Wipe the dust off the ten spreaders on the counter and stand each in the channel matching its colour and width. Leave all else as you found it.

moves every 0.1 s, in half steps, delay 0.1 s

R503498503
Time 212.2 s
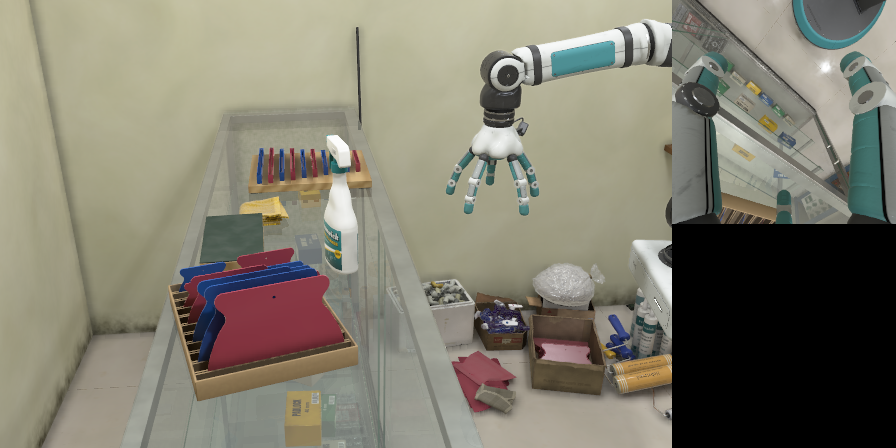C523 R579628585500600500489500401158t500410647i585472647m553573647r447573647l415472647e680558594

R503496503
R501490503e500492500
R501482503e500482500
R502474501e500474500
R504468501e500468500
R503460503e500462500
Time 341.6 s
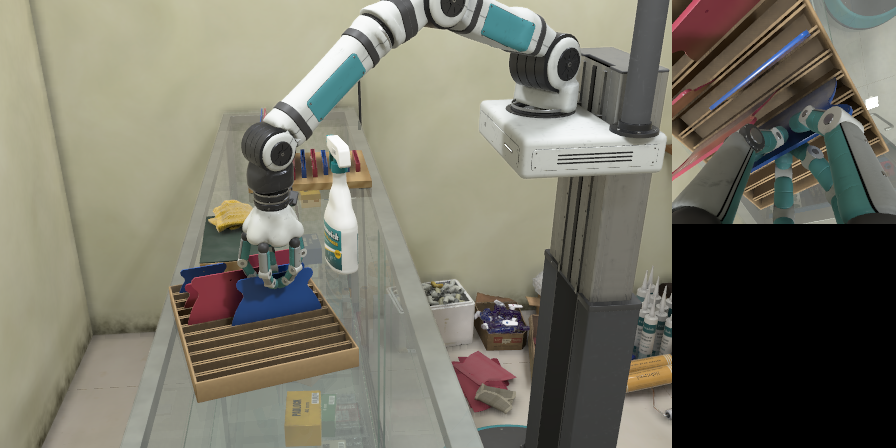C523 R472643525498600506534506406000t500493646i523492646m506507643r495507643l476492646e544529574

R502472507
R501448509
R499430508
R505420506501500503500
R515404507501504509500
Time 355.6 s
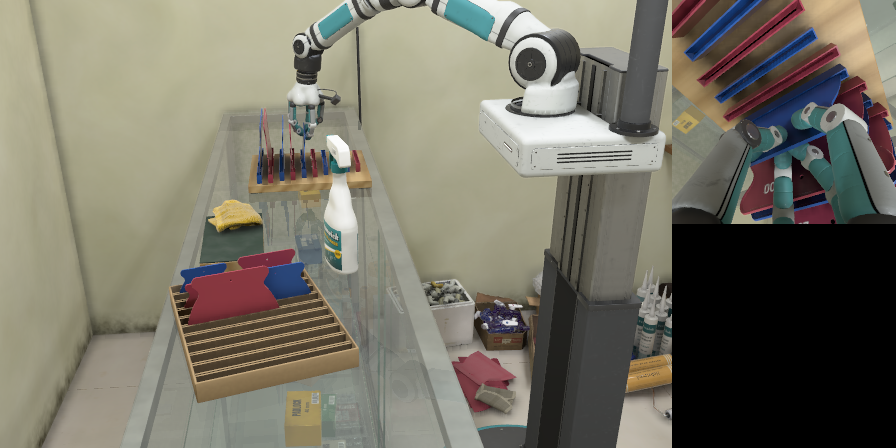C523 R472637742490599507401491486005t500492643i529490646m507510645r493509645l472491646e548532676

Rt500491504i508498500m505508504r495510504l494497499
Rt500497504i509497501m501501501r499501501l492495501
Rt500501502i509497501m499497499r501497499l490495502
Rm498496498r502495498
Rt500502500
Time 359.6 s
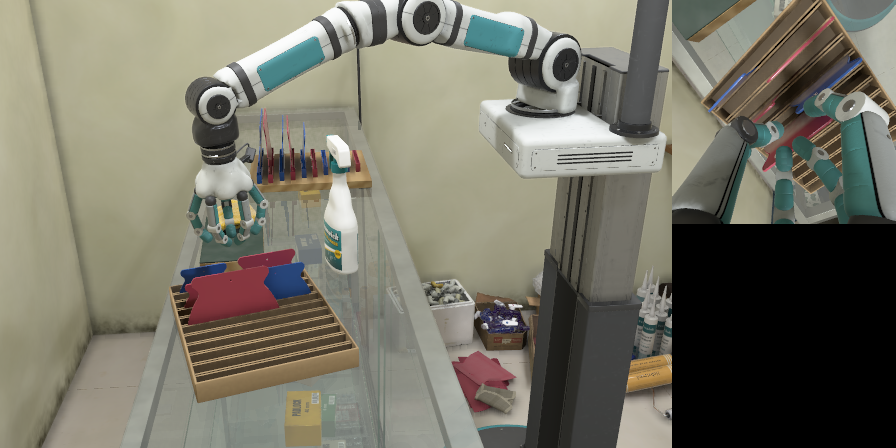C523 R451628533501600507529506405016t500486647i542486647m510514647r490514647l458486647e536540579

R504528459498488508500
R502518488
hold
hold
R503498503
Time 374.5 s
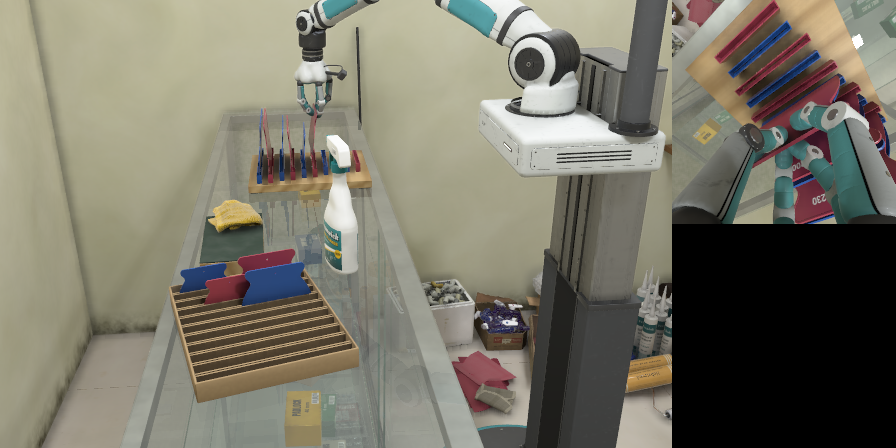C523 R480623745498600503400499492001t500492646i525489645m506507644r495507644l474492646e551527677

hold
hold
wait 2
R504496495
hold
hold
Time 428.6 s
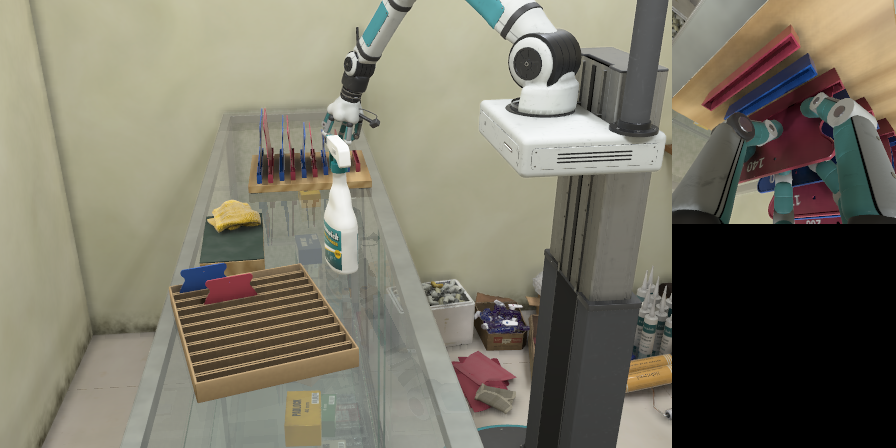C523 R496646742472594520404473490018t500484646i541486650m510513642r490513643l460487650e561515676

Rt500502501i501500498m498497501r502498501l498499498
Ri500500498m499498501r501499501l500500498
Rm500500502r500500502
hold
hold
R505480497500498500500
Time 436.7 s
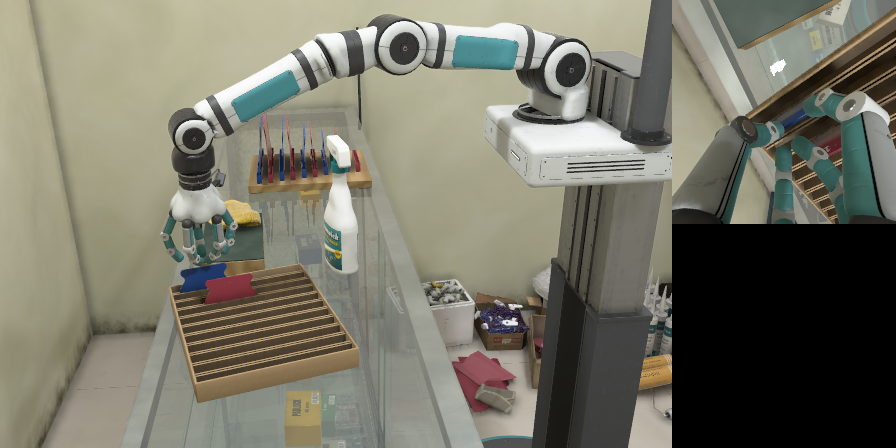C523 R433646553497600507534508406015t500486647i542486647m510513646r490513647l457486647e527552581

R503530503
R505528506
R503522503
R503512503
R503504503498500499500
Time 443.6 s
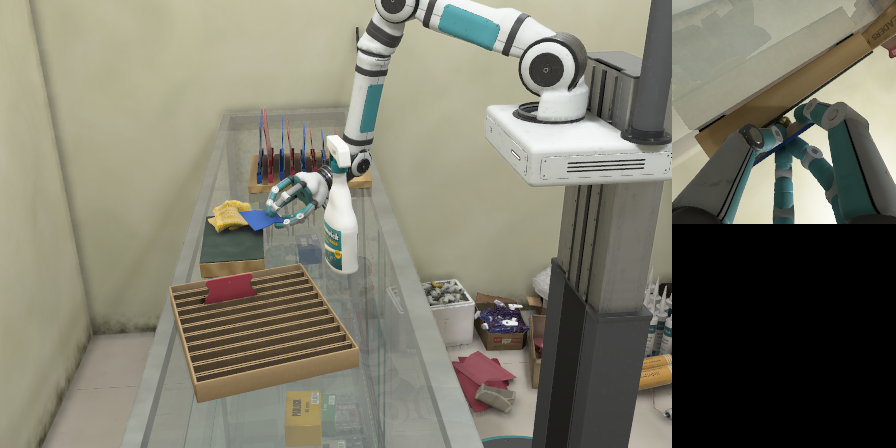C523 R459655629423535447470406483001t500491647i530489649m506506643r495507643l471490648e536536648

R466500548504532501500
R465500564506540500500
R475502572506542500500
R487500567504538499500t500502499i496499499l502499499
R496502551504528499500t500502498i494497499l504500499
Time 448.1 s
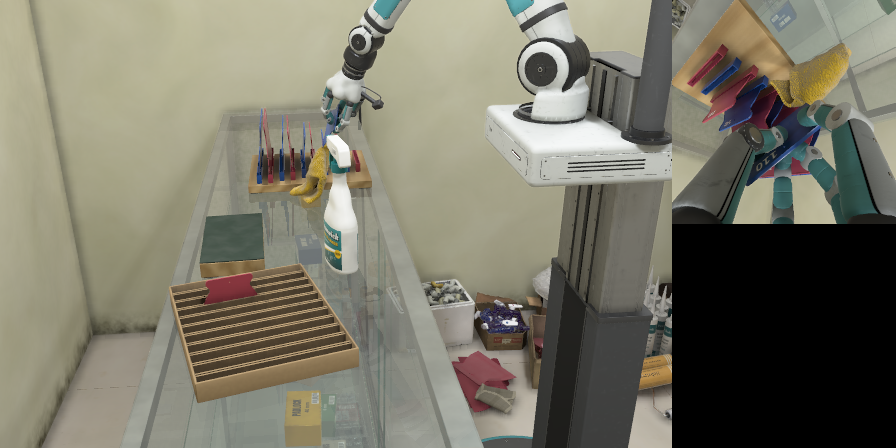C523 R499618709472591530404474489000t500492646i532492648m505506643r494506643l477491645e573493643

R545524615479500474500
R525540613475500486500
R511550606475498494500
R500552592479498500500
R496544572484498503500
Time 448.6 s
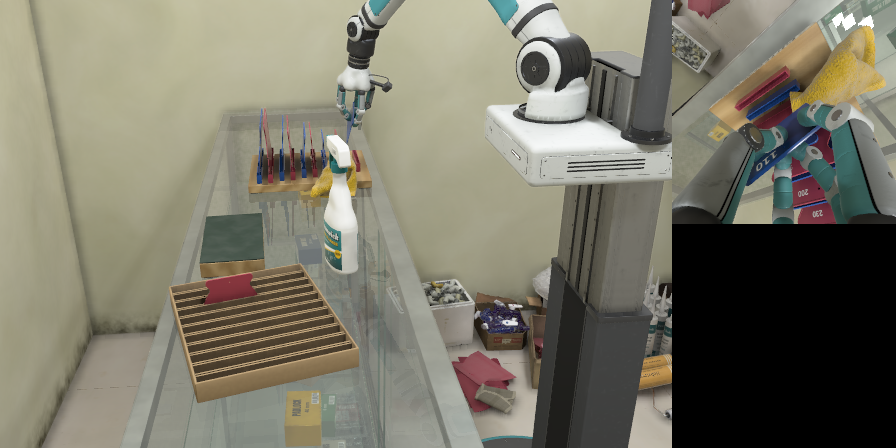C523 R507627738487599509401487492000t500492646i532492648m505506643r494506643l477491645e568513666

R495530549490498505500
R497516529
R501506511
R502500501
hold
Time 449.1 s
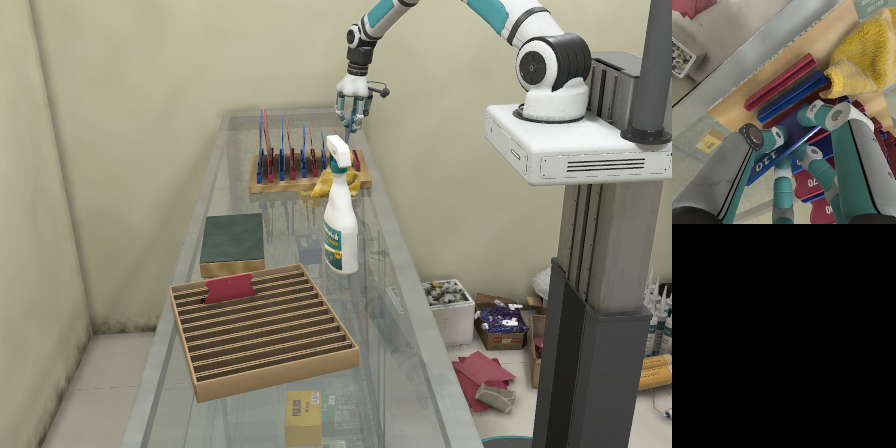C523 R506634747484599502402485492000t500492646i532492648m505506643r494506643l477491645e566522672

hold
hold
R516490495494498500500
R532484491488496498500
R547478490482496498500
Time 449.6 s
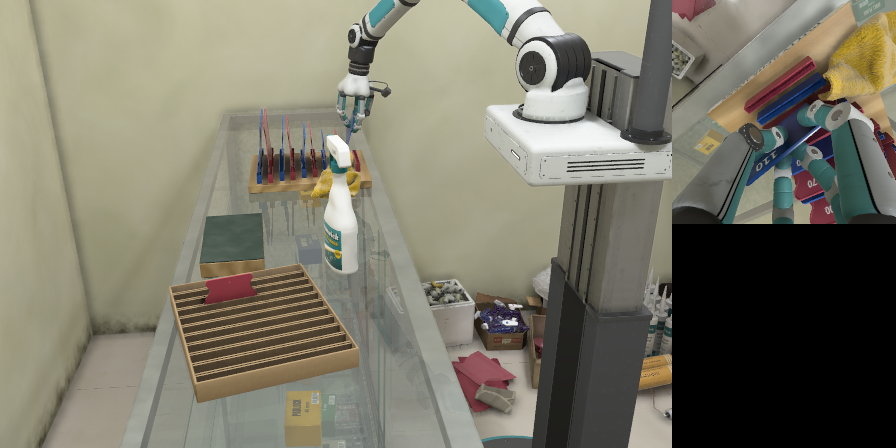C523 R509633747485599498402485491000t500492646i532492648m505506643r494506643l477491645e568522673

R554478488480496498500
R545480489482496498500
R532484491486496498500
R517492493
R508496496
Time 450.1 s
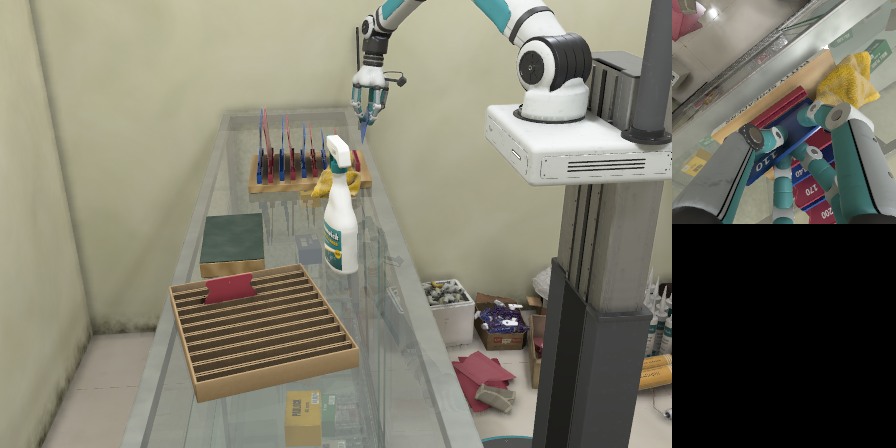C523 R518629744487598484402485490000t500492646i532492648m505506643r494506643l477491645e572521675

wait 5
R503498497
hold
hold
hold
B500496500
B501487500
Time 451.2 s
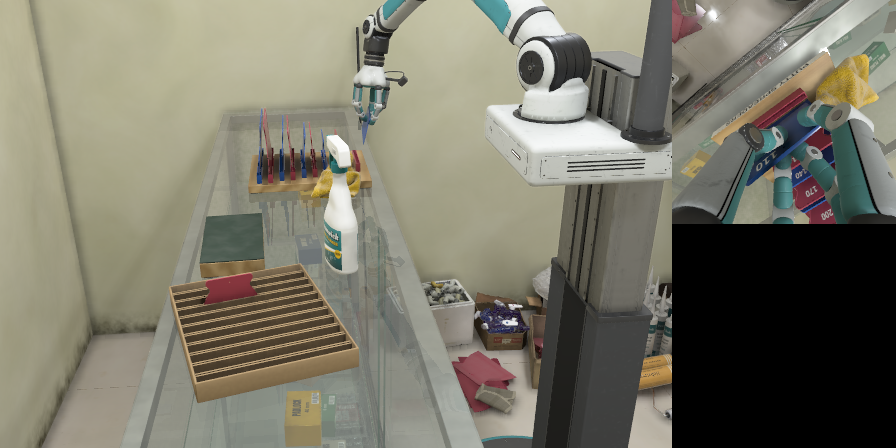C523 R519629744487598484402485490000t500492646i532492648m505506643r494506643l477491645e572521676

B501477500
R501502504 B501475500
B501484500
hold
hold
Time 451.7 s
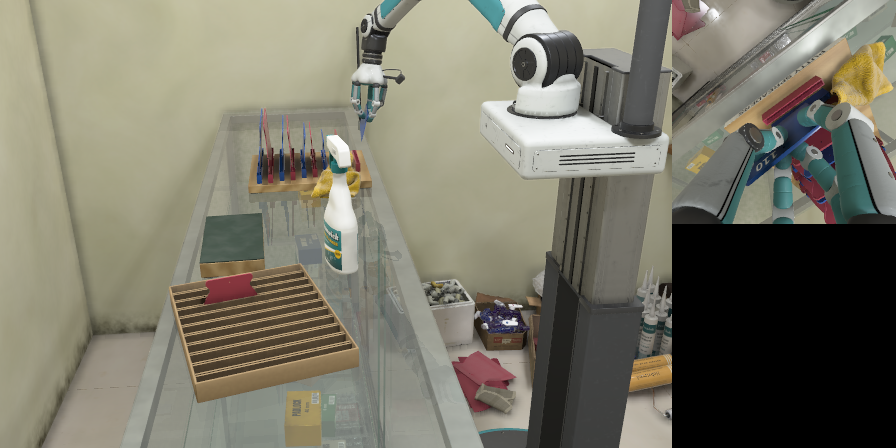C523 R517630755487598484402485491000t500492646i532492648m505506643r494506643l477491645e571521684

hold
hold
hold
hold
hold
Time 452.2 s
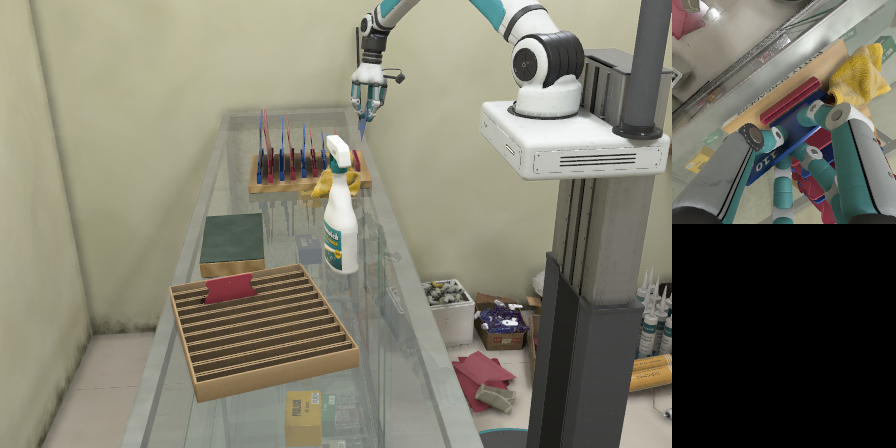C523 R517629753487598484402485490000t500492646i532492648m505506643r494506643l477491645e571521684

hold
R488506490494498500500
R473516485487496500500
R459526479481494500500
R453528477479492500500
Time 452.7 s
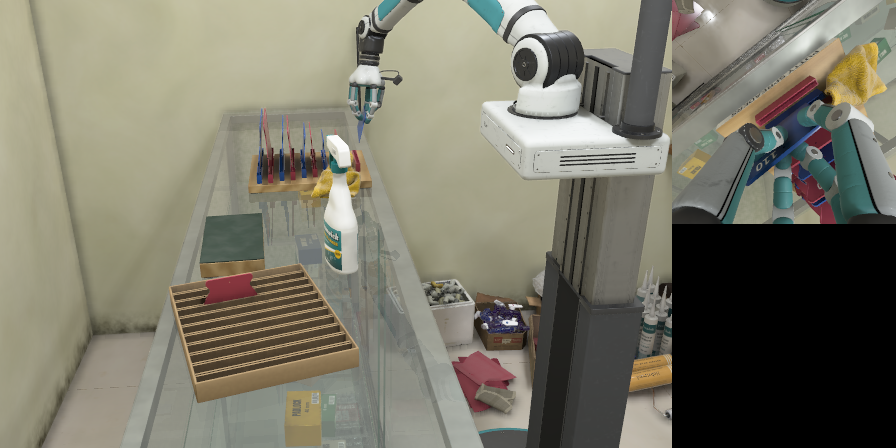C523 R513631751487597478402485490000t500492646i532492648m505506643r494506643l477491645e568528686

R459524477481494500500
R472516481487496500500
R489506488493498502500
hold
hold
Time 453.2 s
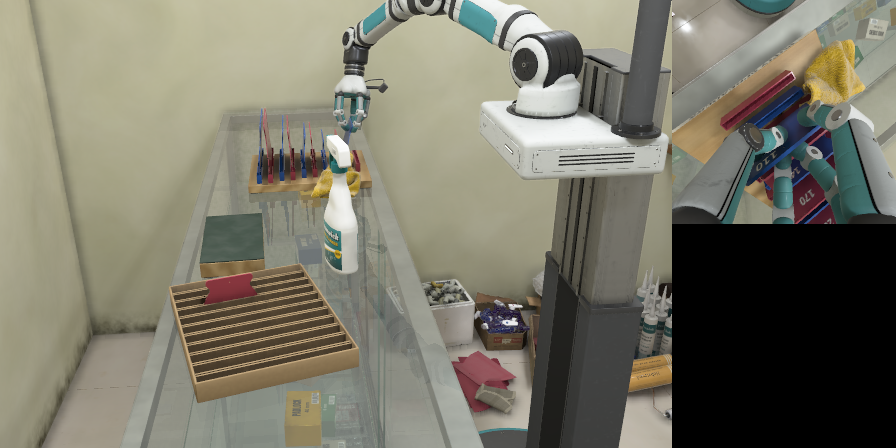C523 R505636747488593465402483487000t500492646i532492648m505506643r494506643l477491645e563538689

hold
hold
hold
R503500497
R509514492502500501500
R512526487
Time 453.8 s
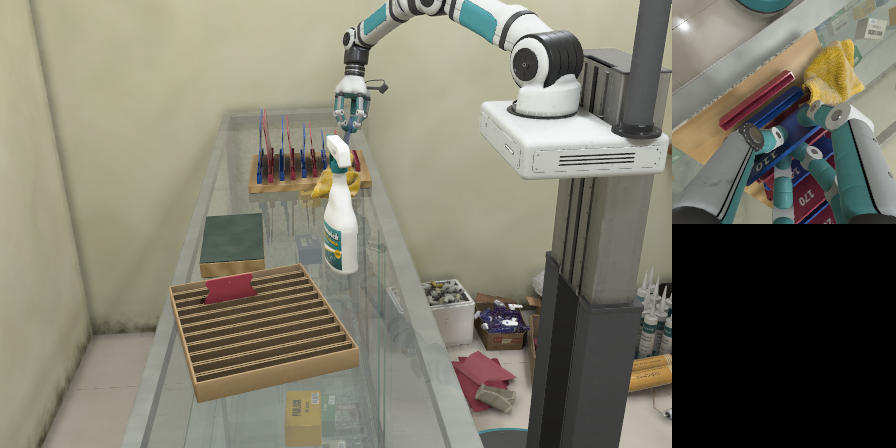C523 R506638746488593466402483487000t500492646i532492648m505506643r494506643l477491645e564538689

R508530488
R500526494
R495524496
R492524498500502500500
R492522498498510506500
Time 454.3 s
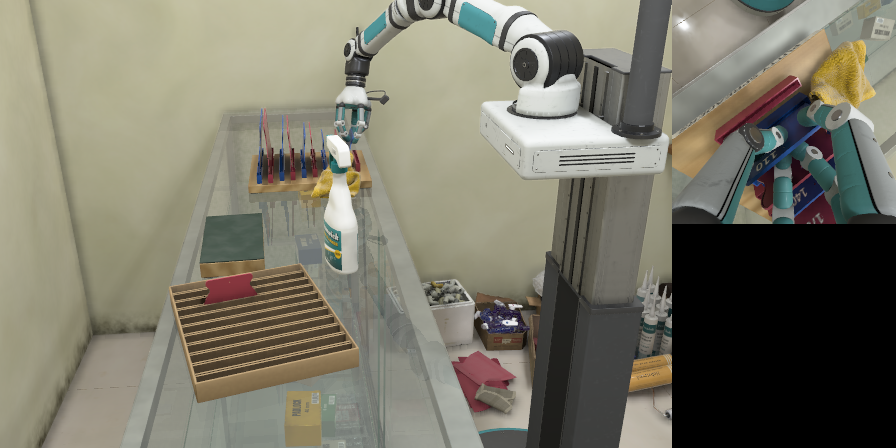C523 R505645745488593466402483488000t500492646i532492648m505506643r494506643l477491645e563541689

R492520498496516513500
R495520496496514513500t500502499l494500502
R497520497499508508500t500503498l489499503
R499514497t500504498l486499504
R503506497t500506497l487501503
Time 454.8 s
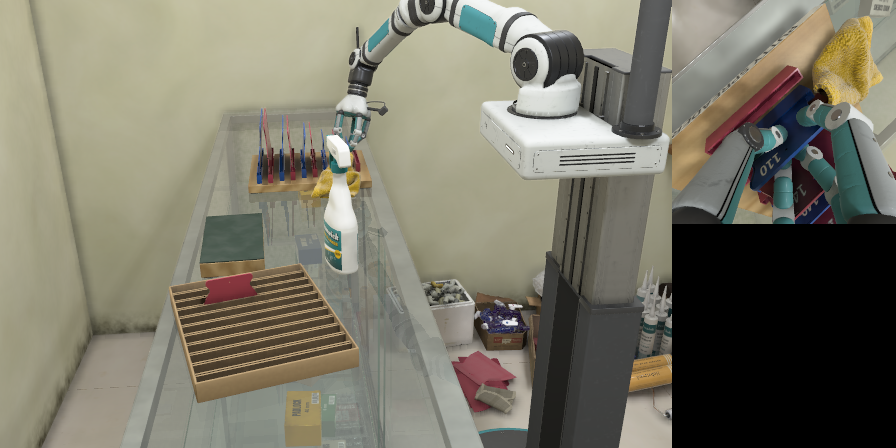C523 R503650745478591466403475497001t500491647i531491648m505507643r494506643l469490648e564543691

Rt500508496l494502501
Rt500509495l504504499
hold
hold
hold
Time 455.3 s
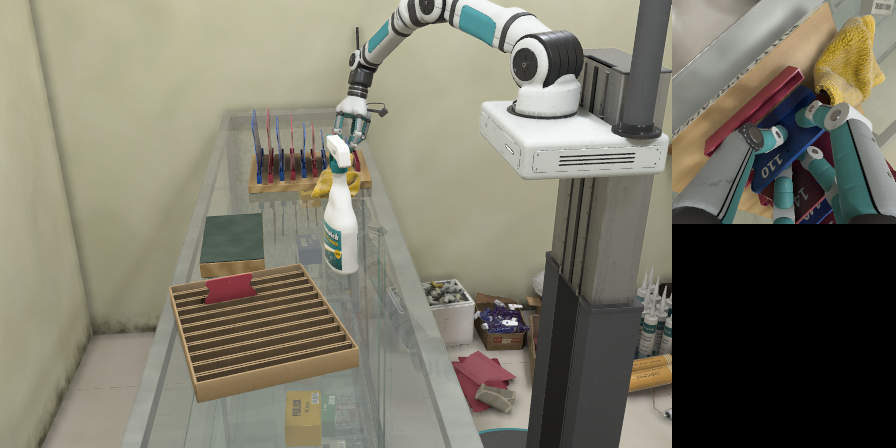C523 R503651745478591466403475497001t500492646i530491647m506507643r494507643l466491649e564543691

Rt500500499i502500500m494493495r506494496l499500500
Rt500492499i507498499m504505500r496506503l491497500
Rt500492500i506498499
Rt500492499i506499498m503505500l491498499
Rt500498500i509497500m503505500l489497501
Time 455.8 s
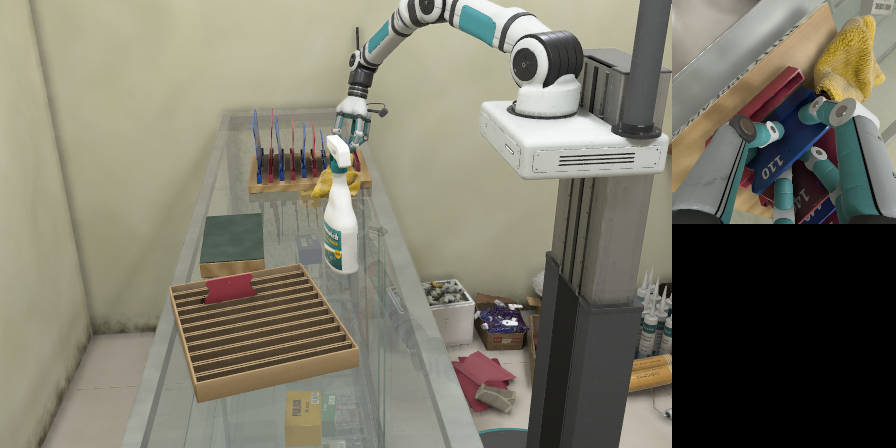C523 R503651745478591466403475497014t500484646i536489646m509511643r491512646l460489648e564543691

Rt500501501i507498502m503505501l490497502
Rt500503501i504499502m502503501l494498502
Rl497499502
Rl500500502
Rl502501502
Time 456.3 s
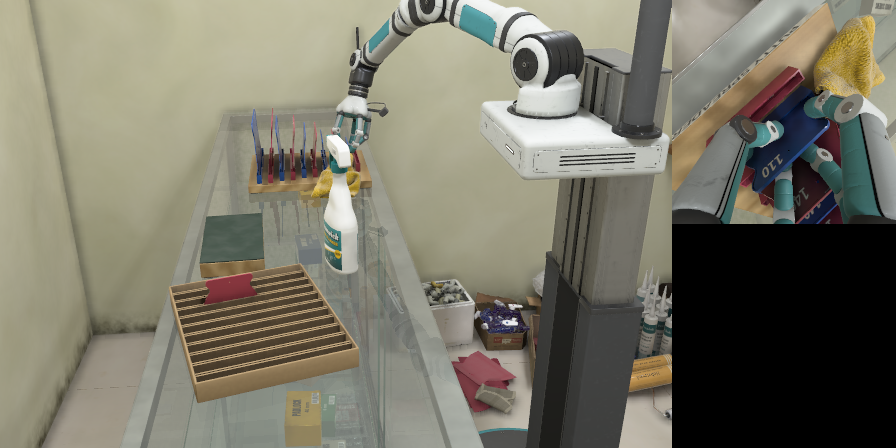C523 R503650745478591466403475497017t500486646i542488648m511515644r490512646l459488649e564543691

Rl503501502
Rl503501501
Rl501500500
Rl499499498
Rl495498498
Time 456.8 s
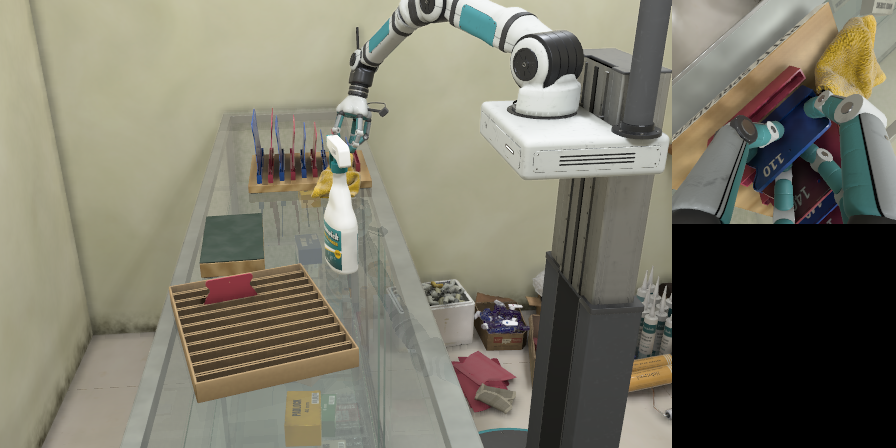C523 R503651745478591466403475497017t500486646i542488648m511515644r490512646l462490649e564543691

hold
Rl493497499
Rl493497500
Rl494498502
Rl499500502
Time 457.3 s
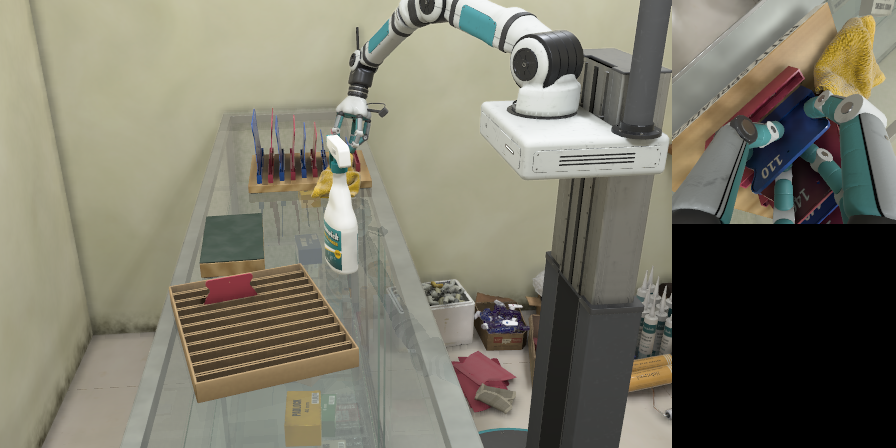C523 R503651745478591466403475497017t500486646i542488648m511515644r490512646l458488647e564543691

Rl504502502
Rl505503502
Rl505503502
hold
Rl499500500
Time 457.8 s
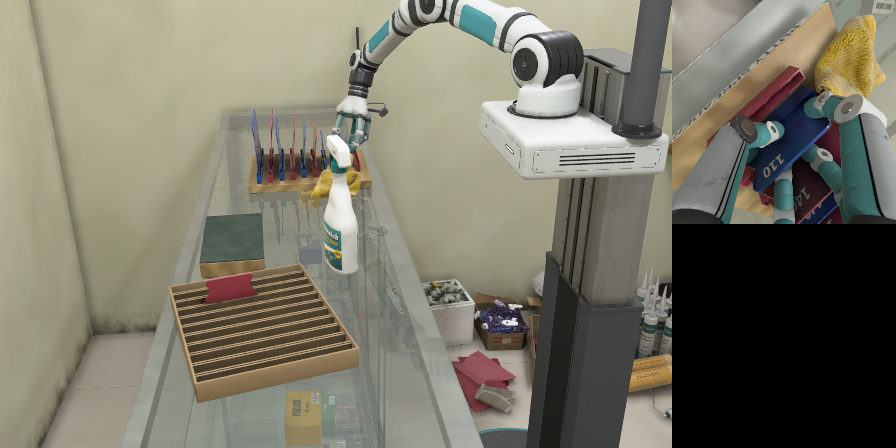C523 R503651745478591466403475497017t500486646i542488648m511515644r490512646l464491650e564543691

Rl495498499
Rl495497499
Rl495496498
Rl495496499
Rl493496499
Rl493497501
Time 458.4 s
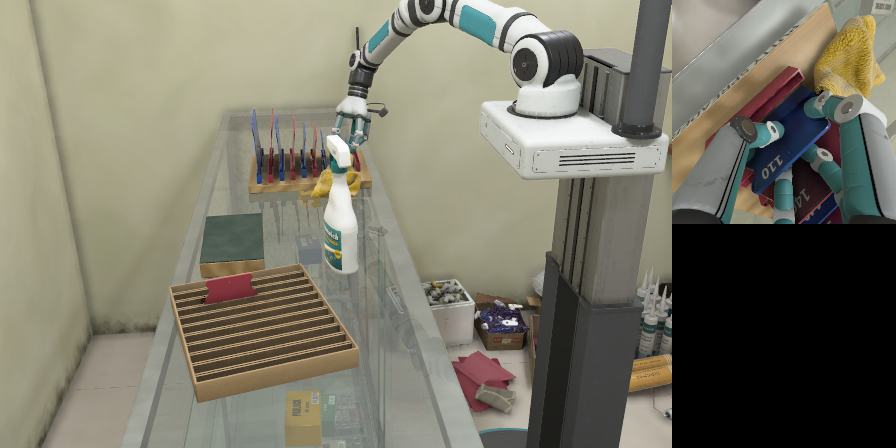C523 R503651745478591466403475497017t500486646i542488648m511515644r490512646l460487647e564543691

Rl496500502
Ri500499499m499499501l500501501
Ri501499499m498498501l503501499
Rm498497501
Rm499498501l501500498
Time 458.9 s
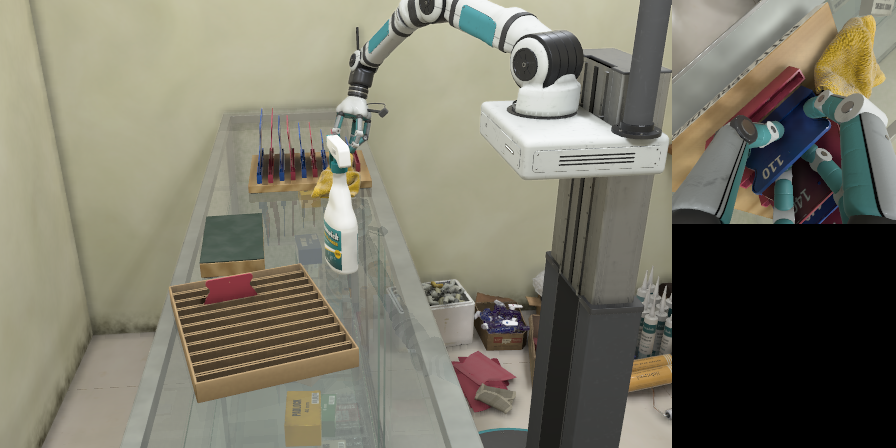C523 R503651745478591466403475497016t500486646i542487647m510514645r490512646l457487648e564543691

Rm500499501
Rm500500501
R503492499500502500500
R505482497498504499500
R507464498498504499500
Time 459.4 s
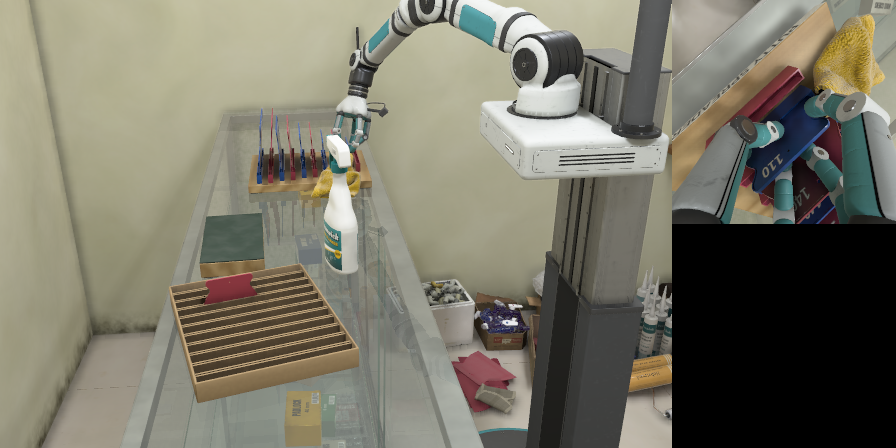C523 R503649745477591466403475499015t500486646i543487647m510513646r490512646l457487647e564542690

R509444499
R509430497
R509426497
R509434497
R509450499
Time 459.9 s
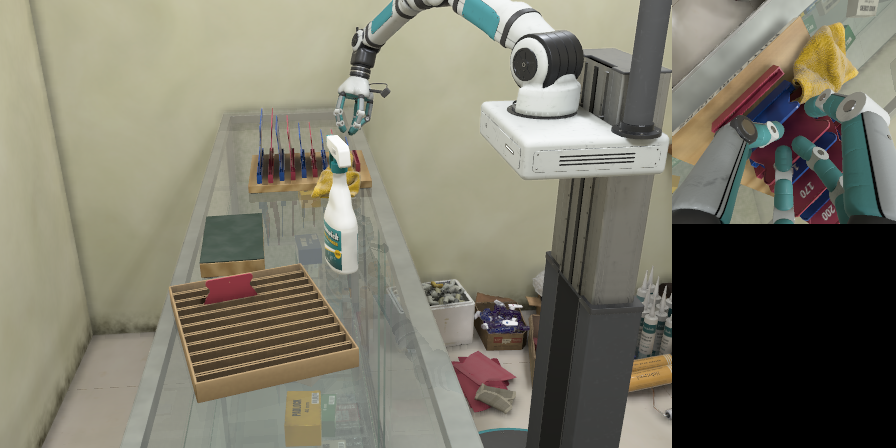C523 R505633745477591466403476500015t500486646i543487647m510513646r490512646l457487647e567531688

R506468500
R504484499
hold
hold
R498496479504500495500t500494500i491502500m504506500r496507500l509502500
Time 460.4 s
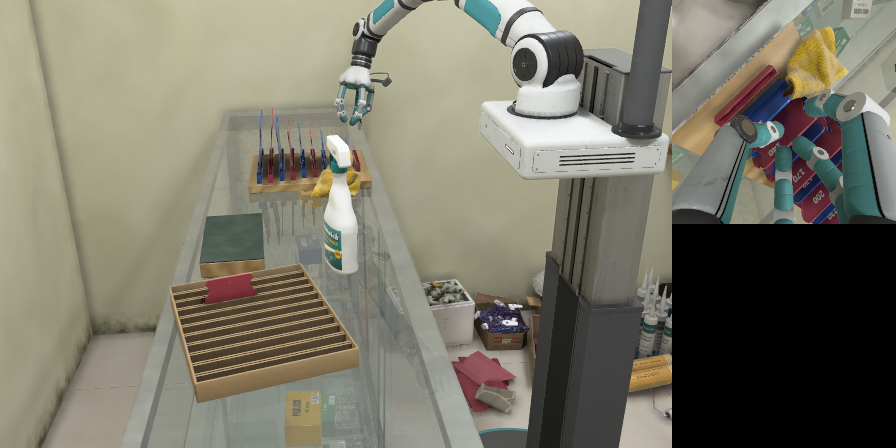C523 R506629745477591465403476500015t500486646i543487647m510513646r490512646l457487647e567529687

R494494458510500488500t500487500i483505500m506509500r494509500l517505500
R491492436517498485500t500485500i488504500m507511500r492511500l512504500
R489492421522498484500t500486500i497501499m507510500r492510500l503501499
R489492408524498483500t500488500i505498499m507510500r493510500l495498499
R492494405527498481500t500489500i509497500m507510501r493510501l491497500
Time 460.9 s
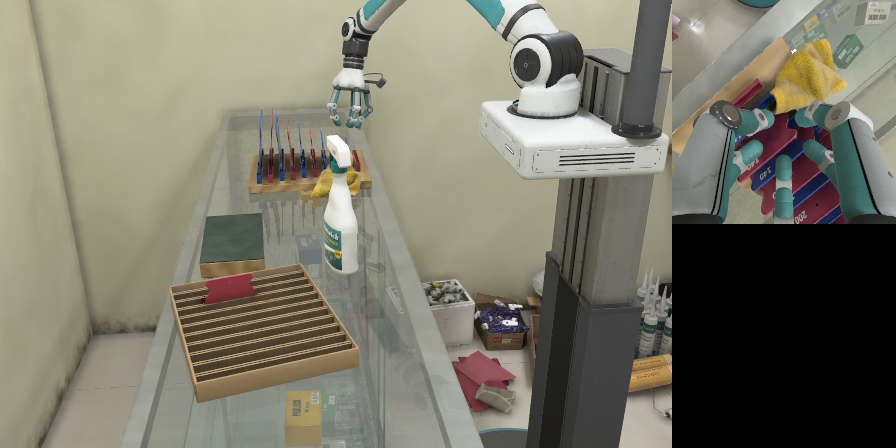C523 R503628729490597480401489496050t500467646i532490646m519526646r481526646l468490646e564514673

R493498410528496486500t500492500i508497500m506508500l492497500
R494504420524496489500t500495500r497505500
R496506438517498493500m502502500
R499504458512498495500
R502500480
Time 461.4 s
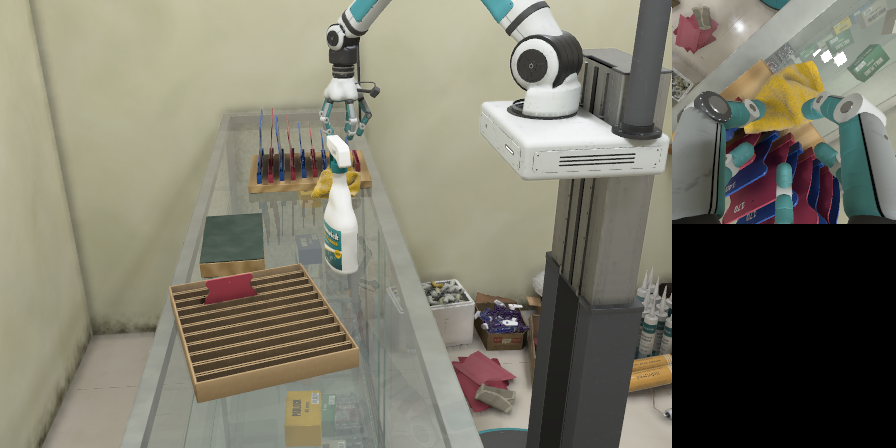C523 R501629711499600499400499492068t500458647i539487646m525534646r476534646l460487646e562503659

hold
R502498501500500500500
hold
R501502498
R499516496504502501500
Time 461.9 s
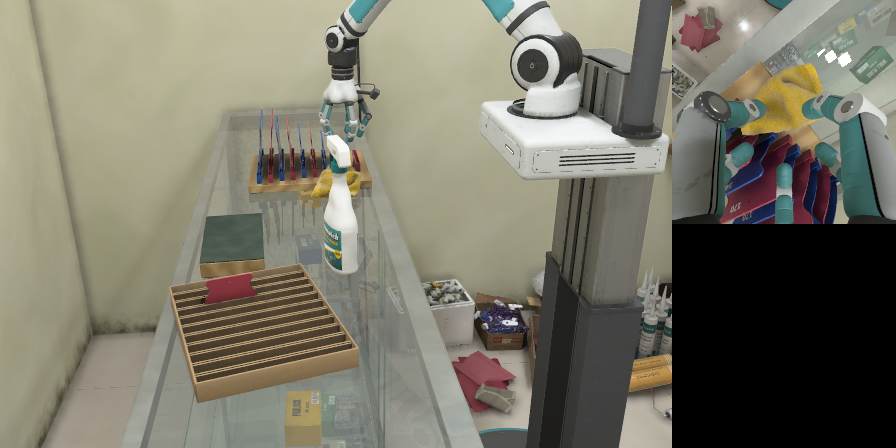C523 R501630710500600500400500492068t500458647i540487646m525534647r476534646l460487646e562503658

R497536495510504501500
R495556494516504501500
R495568496518504502500
R495566496518506502500
R497560497516506503500
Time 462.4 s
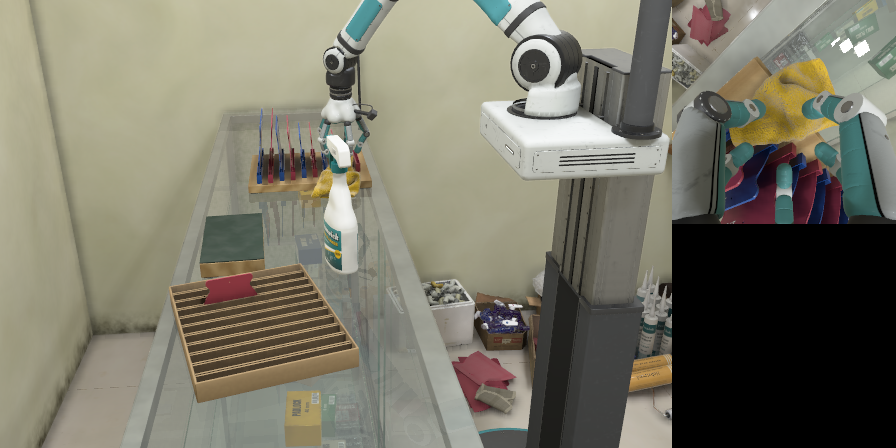C523 R499644710499599513400500496068t500458647i540487646m525534647r476534646l460487646e556508659

R499548496510502501500
R501538496
R503532499
R502532501
R502532501
